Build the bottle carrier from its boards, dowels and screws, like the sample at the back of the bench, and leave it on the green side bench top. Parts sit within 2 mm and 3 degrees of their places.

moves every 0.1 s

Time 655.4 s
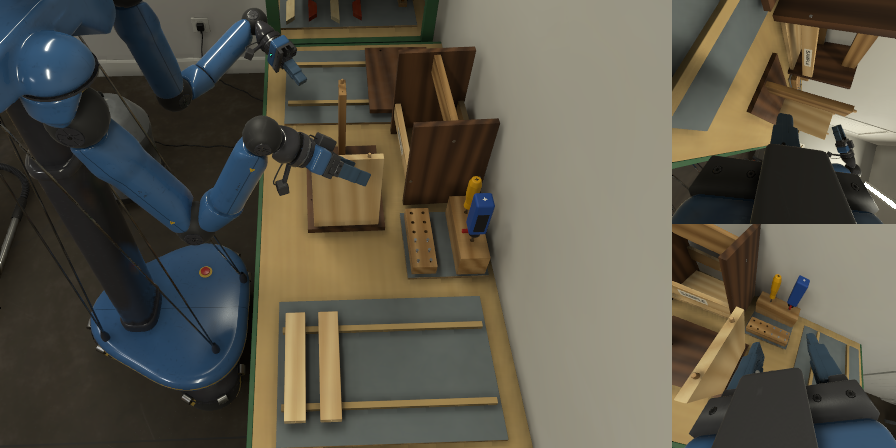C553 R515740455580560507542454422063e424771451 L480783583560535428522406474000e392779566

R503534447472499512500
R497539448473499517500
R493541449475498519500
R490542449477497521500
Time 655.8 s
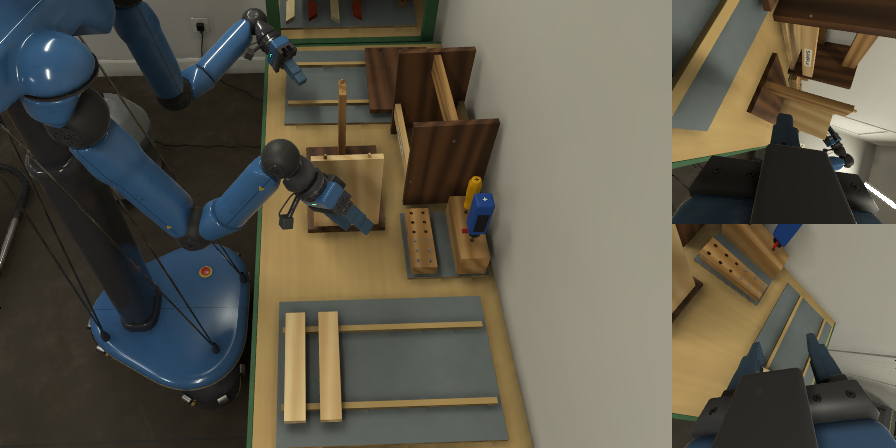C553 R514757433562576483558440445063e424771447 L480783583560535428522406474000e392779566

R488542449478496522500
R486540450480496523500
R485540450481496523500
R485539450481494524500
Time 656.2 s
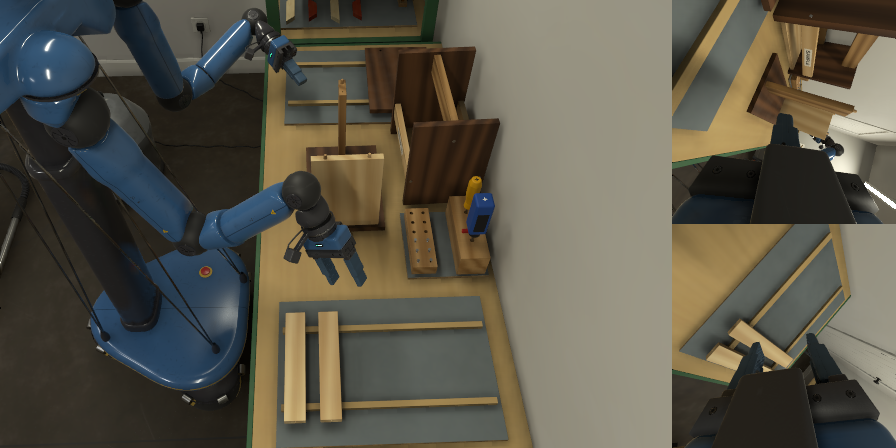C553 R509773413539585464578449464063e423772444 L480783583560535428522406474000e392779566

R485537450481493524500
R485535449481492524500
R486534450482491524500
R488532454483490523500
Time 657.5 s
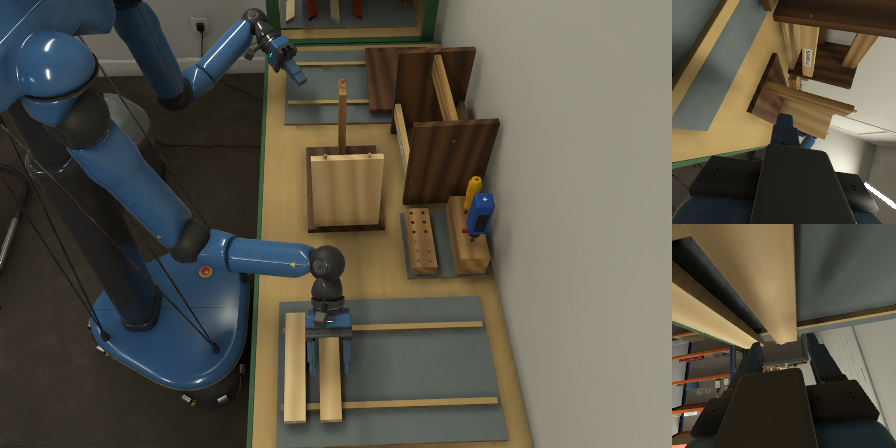C553 R499802375502571429600500503063e422772439 L480783583560535428522406474000e392779566

hold
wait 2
R500502501
R500505501
R499510500
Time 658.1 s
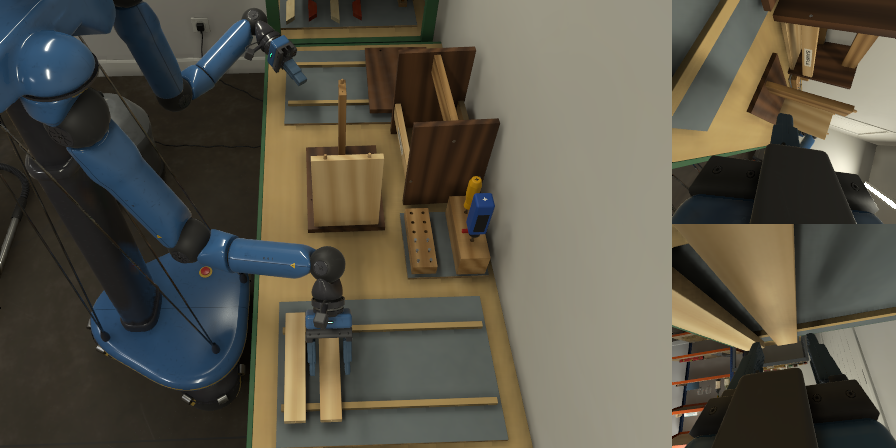C553 R499804375502571429600500503063e422772439 L480783583560535428522406474000e392779566

R499513500
R500514500
R500513500
R500509500
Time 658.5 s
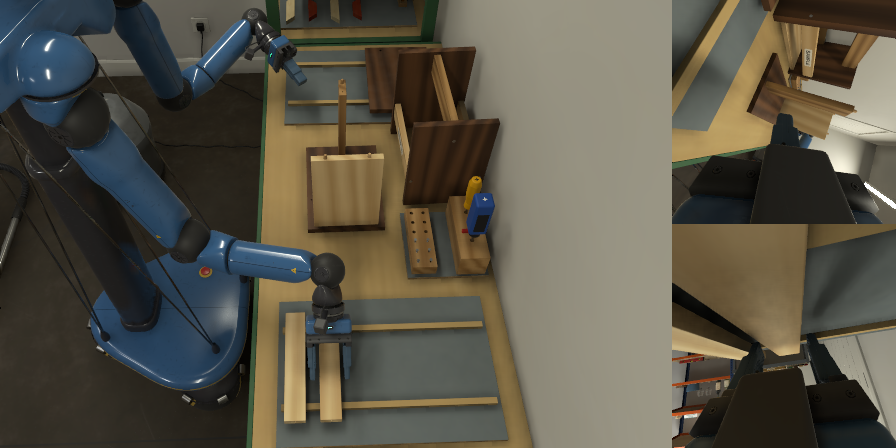C553 R499809375502571429600500503063e421772439 L480783583560535428522406474000e392779566

R500505500
R500502500
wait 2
R500500500500500500460
R500500500500500500460
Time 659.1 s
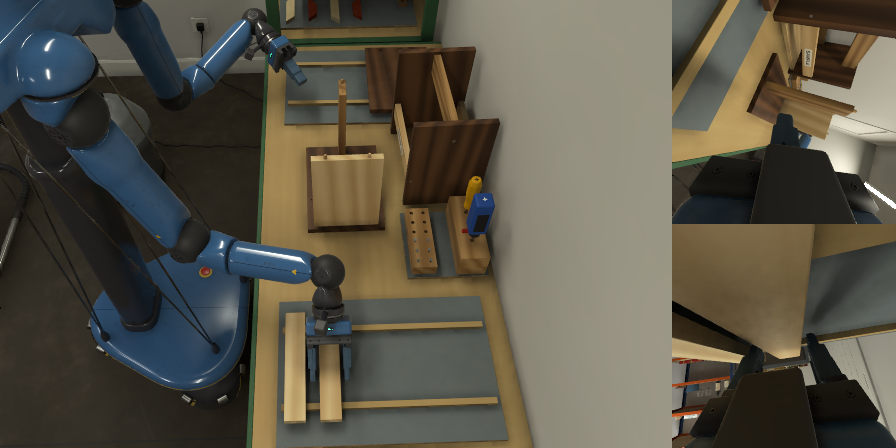C553 R499811375502571429600500503063e421772439 L480783583560535428522406474000e392779566

R500499500500500500460
hold
R499500500500500500460
R499500500500500500490
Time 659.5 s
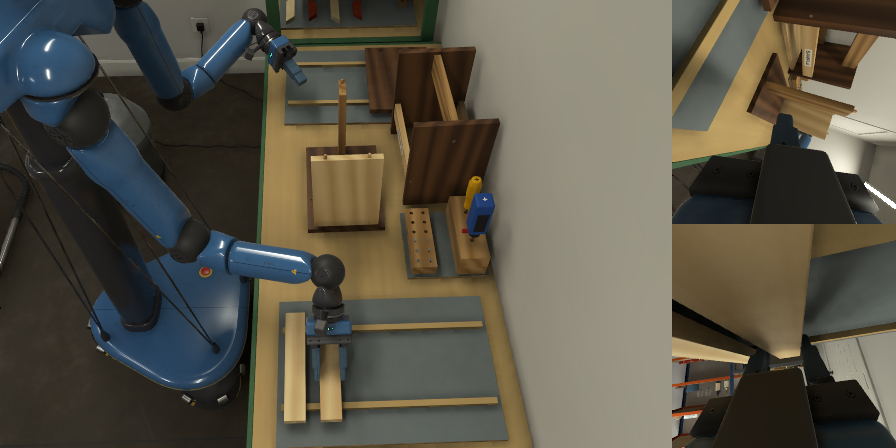C553 R499811375502571429600500503045e421772439 L480783583560535428522406474000e392779566

R499500500500501500490
R500500500500501500490
hold
hold
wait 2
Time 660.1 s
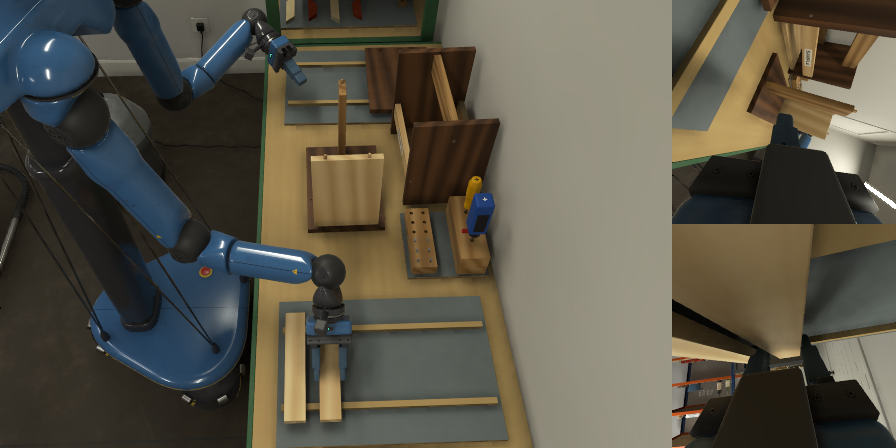C553 R499811375501571429600500503045e421772439 L480783583560535428522406474000e392779566

R500496500
R500491501
R502482502500500499500
R504473504499500497500
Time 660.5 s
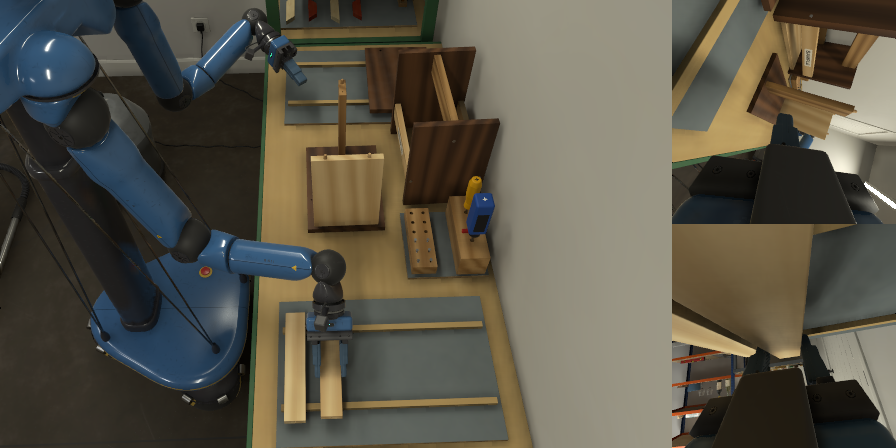C553 R500805376502571429600499503045e421772439 L480783583560535428522406474000e392779566

R509465510499500494500
R515459516499501490500
R521456524499502486500
R525456530500502483500
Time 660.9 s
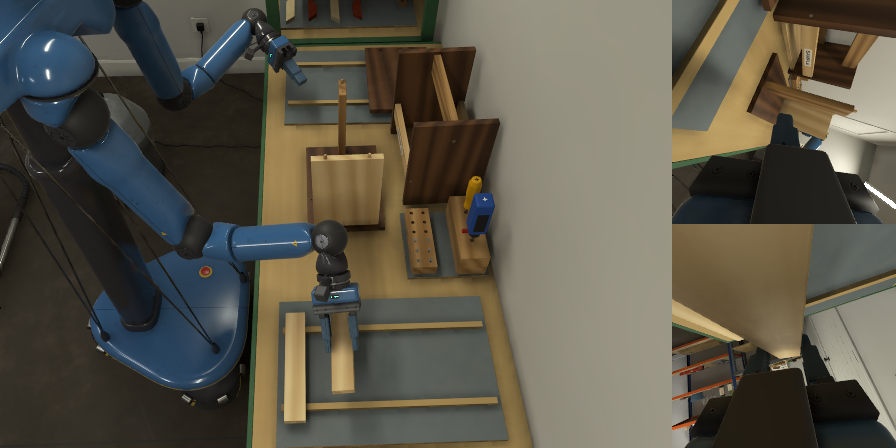C553 R506790383511569428599485501045e424771441 L480783583560535428522406474000e392779566

R525456534502501481500
R524457537504501480500
R523457540506500479500
R521458542508499479500
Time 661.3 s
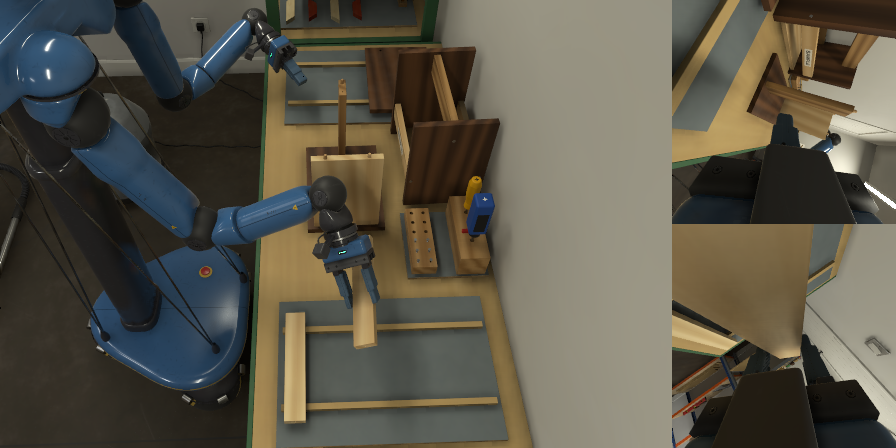C553 R518769401534566433588453498045e428769445 L480783583560535428522406474000e392779566

R518460544509499479500
R517461546511499479500
R515462548513498479500
R512463549514497479500
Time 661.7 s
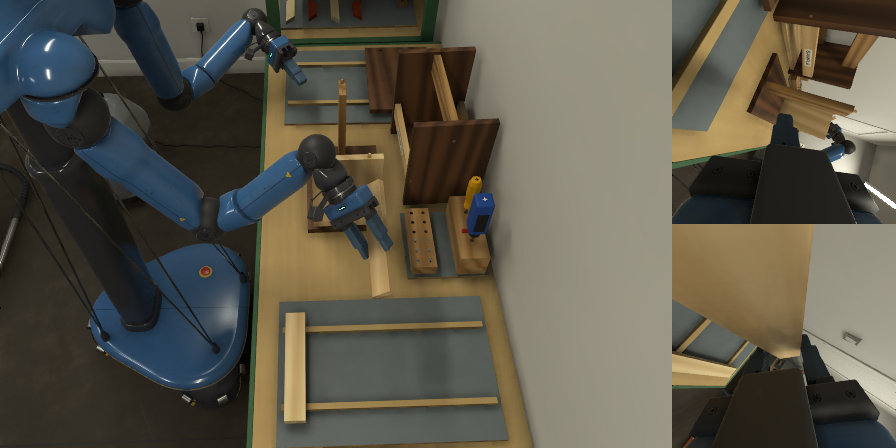C553 R525752422556562445569428489045e431768451 L480783583560535428522406474000e392779566

R510463551516497480500
R507464552517496481500
R504465553519495482500
R502467555521495483500
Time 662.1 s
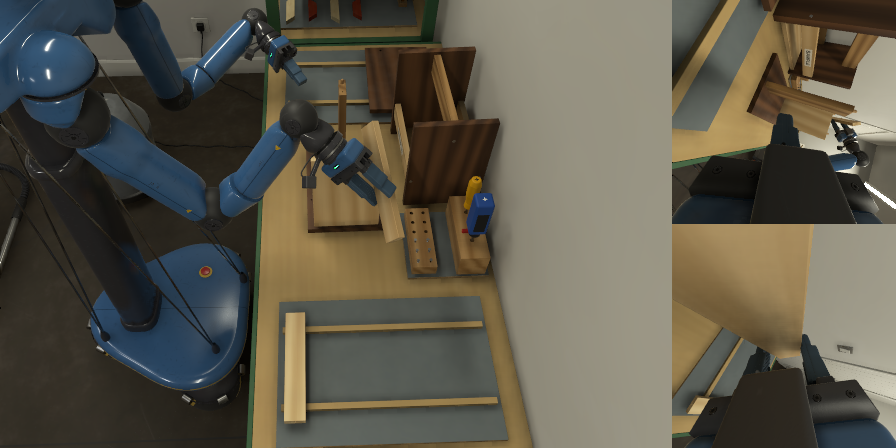C553 R527736445575556465548417471045e433766456 L480783583560535428522406474000e392779566

R500468556522494485500
R497470557523494486500
R495472558525494488500
R493475559527494490500
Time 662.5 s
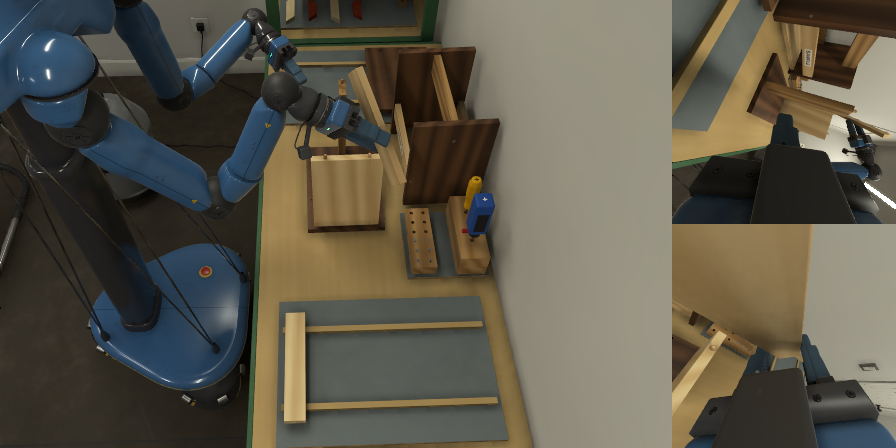C553 R526723471588547491535424445045e435764463 L480783583560535428522406474000e392779566

R492480559529494493500
R491487558530494496500
R493496555530496500500
R496507552529499504500
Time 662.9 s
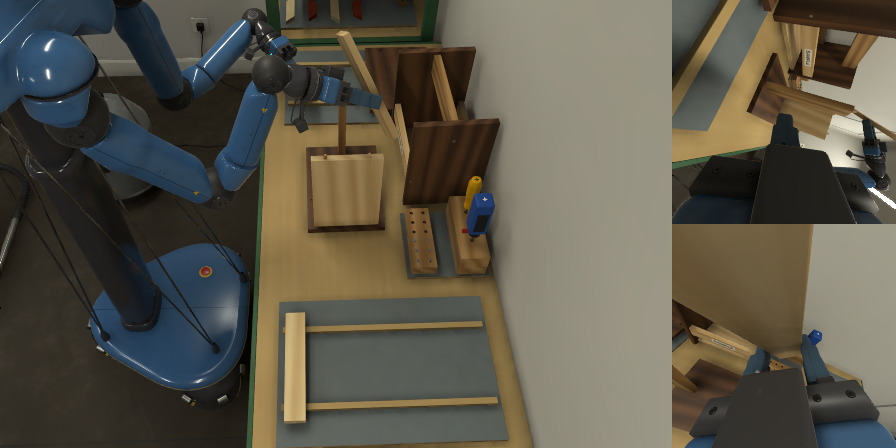C553 R523719495589542517536454419045e434764469 L480783583560535428522406474000e392779566

R501522545527502507500
R505535537525504510500
R508546527520507513500
R510554517515509514500
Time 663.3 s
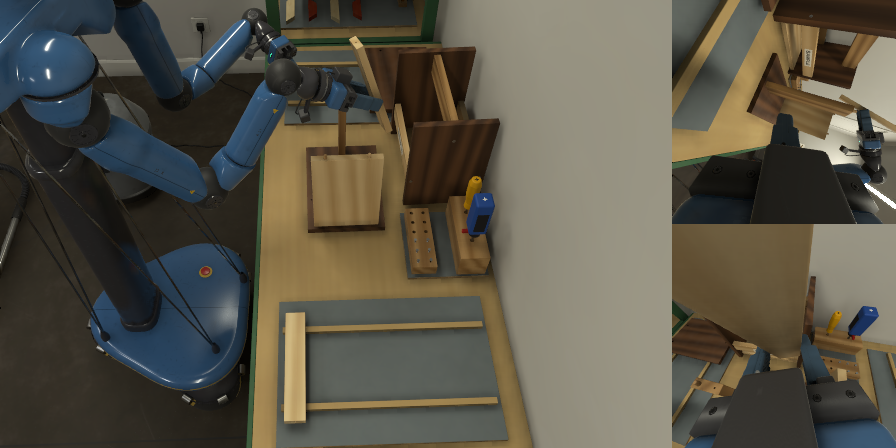C553 R526736511584549524533490406045e429766471 L480783583560535428522406474000e392779566

R511559506510511513500
R510561499505511512500
R507561494502511512500
R505560489500511511500
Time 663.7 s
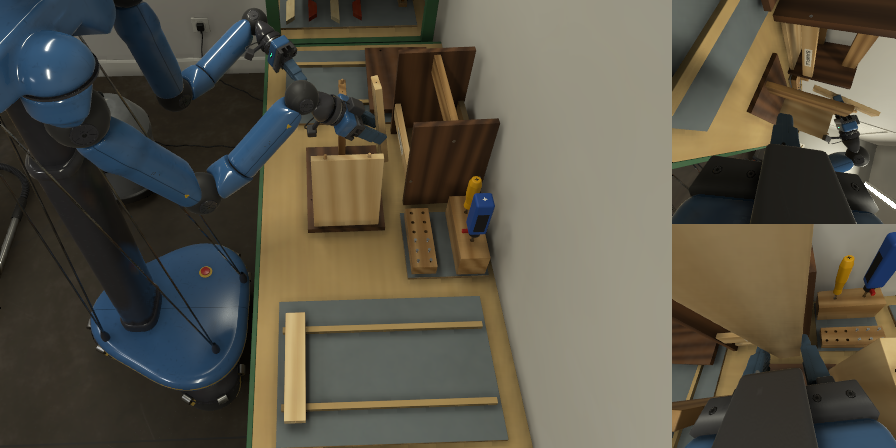C553 R530763510577562515517502402045e425768470 L480783583560535428522406474000e392779566

R502557486499510509500
R500552486498508507500
R500543488498506505500
R499532492498505504500
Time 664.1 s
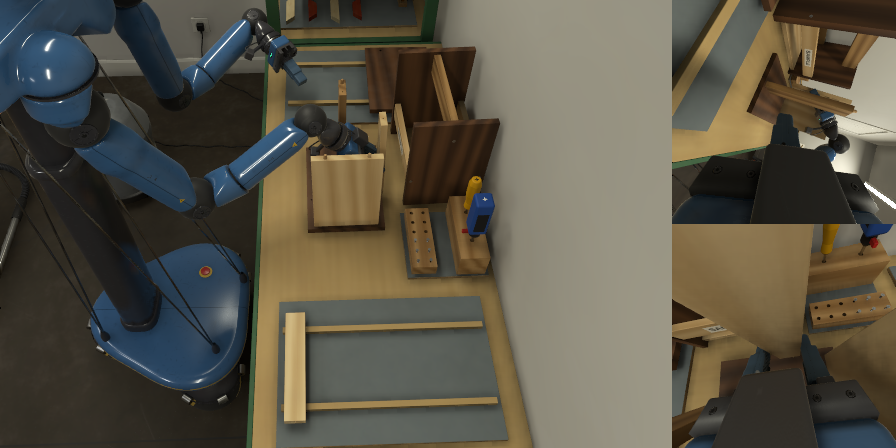C553 R530784504571570505506501400045e421770467 L480783583560535428522406474000e392779566

R499519496
R499509498
R499503499
hold
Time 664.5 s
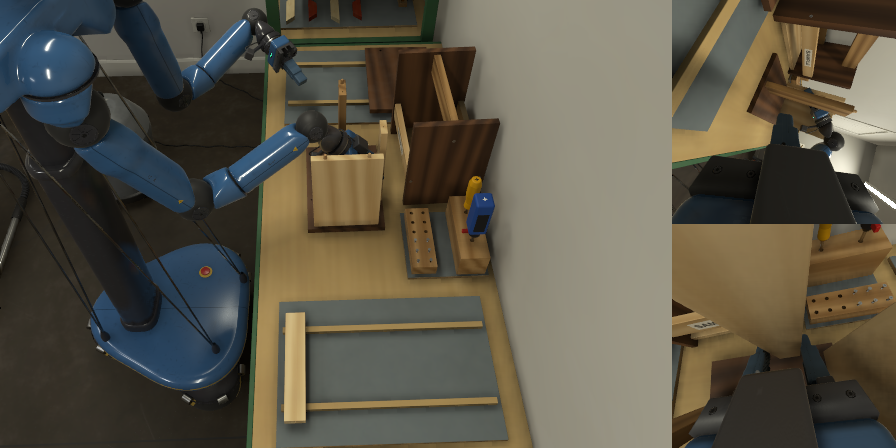C553 R530788504571571503504500400045e421771467 L480783583560535428522406474000e392779566

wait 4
R500499500
hold
hold
R500501500
R500502500
R500503499500499500500
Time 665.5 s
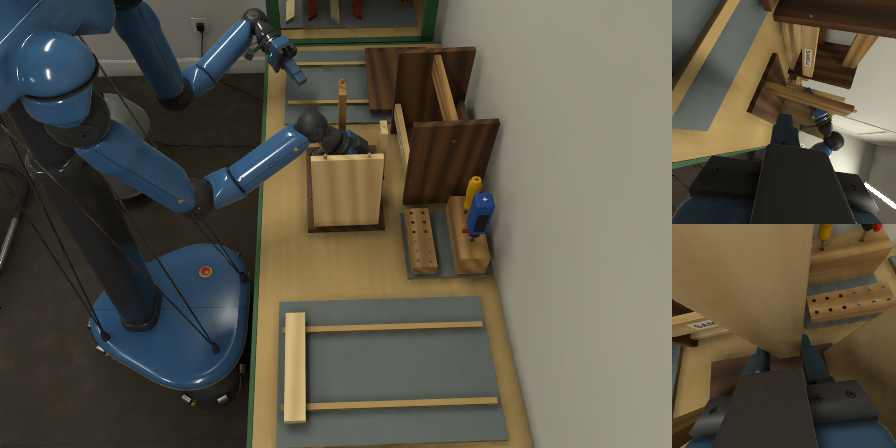C553 R530789504571571503504500400045e421771467 L480783583560535428522406474000e392779566

R500505499
R500505500
R500504500
hold
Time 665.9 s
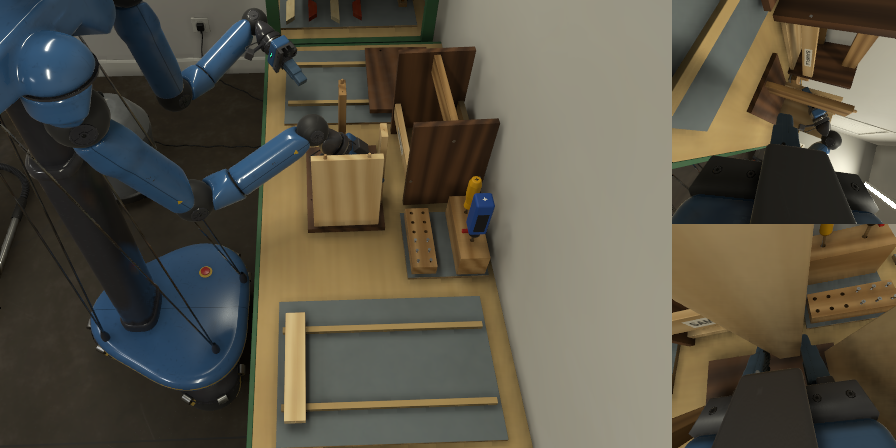C553 R530791504570571504505500400045e420771467 L480783583560535428522406474000e392779566

R499501500
hold
hold
R500500500
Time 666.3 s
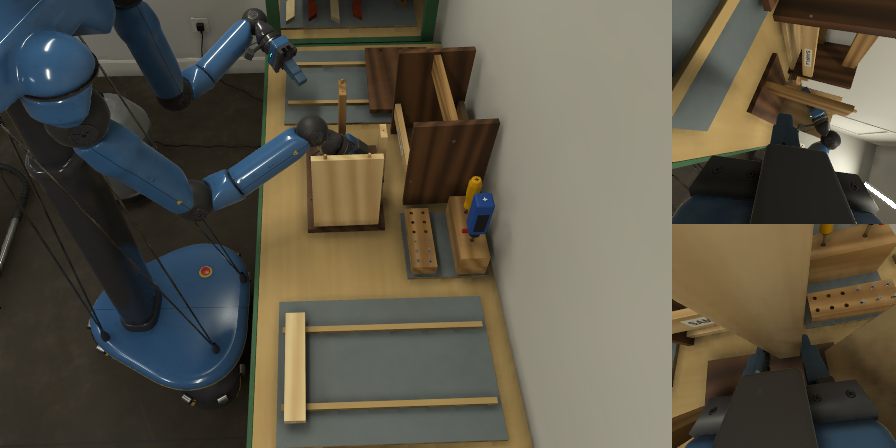C553 R530791504571571504505500400045e420771466 L480783583560535428522406474000e392779566

hold
R500500500500500500515
hold
hold
hold
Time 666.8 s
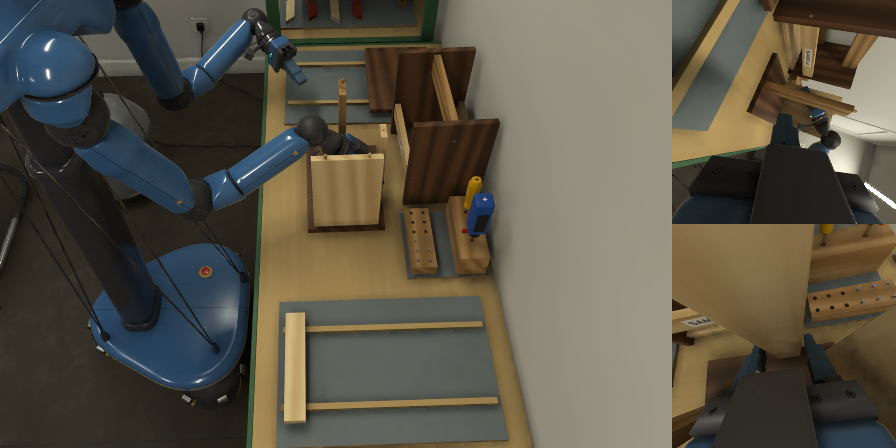C553 R530792504571571504505500400060e420771467 L480783583560535428522406474000e392779566

hold
R497499500
R493498499
R488497499
